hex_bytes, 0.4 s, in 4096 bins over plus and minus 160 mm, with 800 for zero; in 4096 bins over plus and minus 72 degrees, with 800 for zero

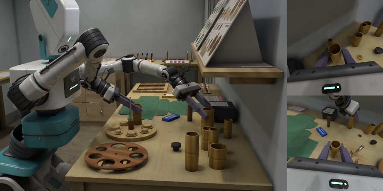R -27 370 1315, 84 55 6, 7 0 -100, 39. L 264 367 1210, 58 57 -59, -71 0 -70, 51. Base. Camera 458, 0 23 97, 100 2 0

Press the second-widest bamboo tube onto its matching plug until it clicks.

8648037BA7FF7FB803CAC8037FE803800800800B0E800800800
